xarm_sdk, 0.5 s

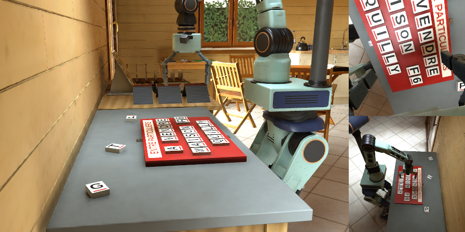R 352 1 180, -1 0 -100, 100 0 -1, 138. Base. Camera 550 1231 359, -12 -97 -23, -99 12 0
arm.set_servo_cartesian([352.2, 1.2, 180.3, -179.5, 0.1, 90.2])
arm.set_gripper_position(850)
base.move(0.0, 0.0, 0.0)

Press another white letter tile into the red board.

finish()
